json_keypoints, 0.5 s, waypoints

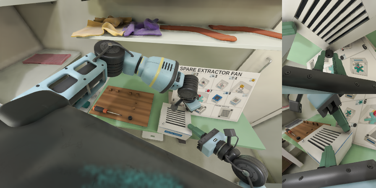R 391 -114 962, 55 75 -37, 80 -60 0, 0. L 494 -89 977, 29 -31 -90, 75 66 2, 22. Base. Camera 113 33 1418, 61 27 -74, 41 -91 0
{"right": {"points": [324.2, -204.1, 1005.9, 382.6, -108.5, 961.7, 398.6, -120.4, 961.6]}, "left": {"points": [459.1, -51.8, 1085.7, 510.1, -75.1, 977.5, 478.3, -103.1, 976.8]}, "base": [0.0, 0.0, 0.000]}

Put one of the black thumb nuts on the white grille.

{"right": {"points": [325.3, -205.0, 1003.4, 383.4, -109.5, 958.8, 399.5, -121.4, 958.7]}, "left": {"points": [460.6, -52.0, 1077.9, 517.3, -69.0, 969.3, 472.1, -108.7, 968.6]}, "base": [0.2, -0.1, 0.000]}
